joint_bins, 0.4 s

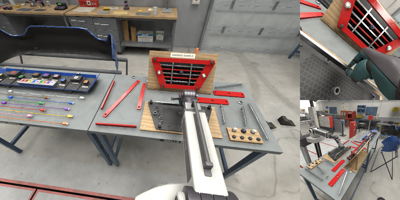R joints 9 84 38 -2 -47 2, 668 -90 67, 0 -1 -100, 98 -18 0, 0, tips 15 42 121, 16 63 122, 7 33 72, -8 28 64, -17 31 56. Torso joints 695. Base. Head -3 47. Camera 33 167 803, 68 -4 -73, -5 -100 0

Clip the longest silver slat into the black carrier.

130 123 122 131 133 123 0 128 128 128 128 128 128 128 128 128 128 128 128 128 128 128 128 128 128 128 128 128
